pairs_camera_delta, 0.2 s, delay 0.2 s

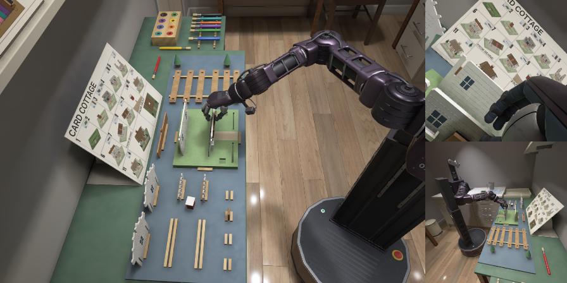R 1 -80 1004, -20 58 79, -98 -17 -12, 14, tips 13 26 104, 20 52 105, 5 53 105, -8 34 55, -18 33 50. Base. Camera 877, -5 -60 -80

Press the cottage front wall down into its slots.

position x=+1 y=+6 z=+7 rotation rx=+0.0 ry=+0.2 rz=-0.2 grip=-1 thumb thumb_x=+0 thumb_y=+0 thumb_z=+0 index index_x=+0 index_y=+0 index_z=+0 middle middle_x=+0 middle_y=+0 middle_z=+1 ring ring_x=+0 ring_y=+0 ring_z=+0 little little_x=+0 little_y=+0 little_z=+0 | base forward=+0 left=+0 turn_left=+0.0
